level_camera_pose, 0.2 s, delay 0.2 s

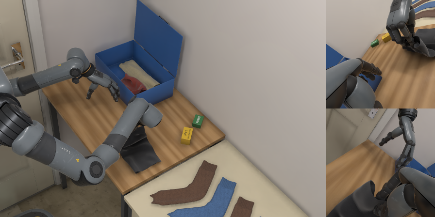R -45 1355 1244, -6 99 11, -53 -12 84, 0, tips 15 36 123, 24 49 125, 6 50 125, -13 47 121. L -170 1320 1385, -1 100 -1, -100 -1 -5, 96, tips 17 13 121, 29 -106 123, 6 -107 125, -18 -107 121. Base. Camera 2242, 5 70 71, 100 -7 0
R489839561494599511447488584000t500500500i500500500m500500500r500500500 L458830596499600499400499495096t500500500i500500500m500500500r500500500 B500500500

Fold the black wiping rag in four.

R493838554488597520448477583000t505529488i498483492m500491495 Lm500501500r500501500
